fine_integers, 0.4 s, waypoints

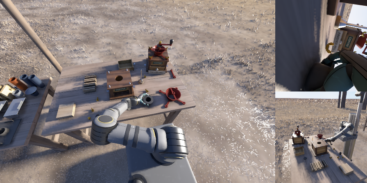R 416 -20 796, -24 -77 -59, 95 -31 1, 58, tips 13 6 104, 18 76 105, 3 76 105. Base. Head -11 54. Camera 11 145 1526, 57 -12 -81, -20 -98 0
41577,-2035,79609,19481,14007,-9800,5773,1323,553,10445,1762,7582,10542,341,7590,10547,0,0,0,-2002,9481

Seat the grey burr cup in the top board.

42004,-727,80547,19481,14011,-9800,8060,1322,-1075,10334,1747,8881,10457,337,9007,10554,-4,-13,0,-2001,9451
